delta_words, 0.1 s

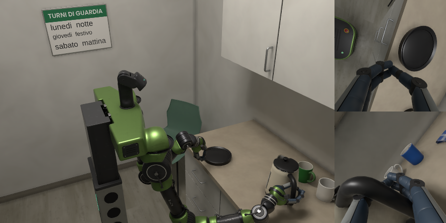R 580 980 1017, 98 3 20, 11 72 -68, 0, tips 0 -2 142, 12 2 144, -12 7 144. L 159 1017 1363, 25 94 23, 76 -34 55, 0, tips 0 5 144, 12 -3 146, -12 -3 146. Camera 2007, -2 46 89, 100 5 0

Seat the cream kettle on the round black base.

R left 1 up 7 near 1 tipaway 1 open 1t500514492i500489494m500484494 L left 1 open 1t500500500i500502499m500502499
